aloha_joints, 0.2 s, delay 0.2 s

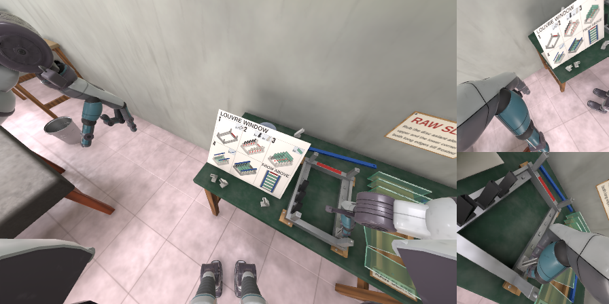R joints 69 93 -110 140 30 -77 89, 217 -460 62, -48 -12 -87, 78 -52 -36, 2, tips 21 41 153, 25 70 155, 9 56 78. L joints 48 75 -26 128 85 -96 16, 446 371 365, -37 20 -91, -80 43 42, 85, tips 22 14 152, 22 -130 153, 9 -54 93. Torso joints 558. Base. Head 0 54. Camera 116 0 728, 58 0 -81, 0 -100 0
[0.841, 1.316, -0.461, 2.229, 1.489, -1.671, 0.282, 0.72, 0.022, 0.014, 0.152, 0.022, -0.130, 0.153, 0.009, -0.054, 0.093, 1.199, 1.624, -1.927, 2.442, 0.532, -1.351, 1.550, 0.02, 0.021, 0.041, 0.153, 0.025, 0.070, 0.155, 0.009, 0.056, 0.078, 0.558, 0.000, 0.000, 0.000, 0.002, 0.951]

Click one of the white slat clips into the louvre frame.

[0.838, 1.319, -0.460, 2.229, 1.490, -1.667, 0.281, 0.72, 0.021, 0.014, 0.152, 0.021, -0.129, 0.152, 0.008, -0.055, 0.093, 1.237, 1.657, -1.862, 2.474, 0.620, -1.386, 1.486, 0.03, 0.021, 0.039, 0.153, 0.025, 0.070, 0.154, 0.009, 0.056, 0.078, 0.558, 0.000, 0.000, 0.000, 0.002, 0.951]
